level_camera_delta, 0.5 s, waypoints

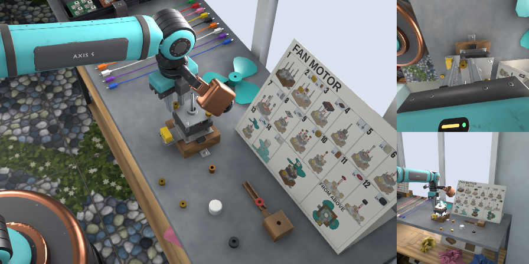R -58 797 662, -1 100 -1, 79 1 61, 25. Camera 926, 0 81 58, 100 0 0

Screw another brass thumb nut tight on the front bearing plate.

R500500500501354499500
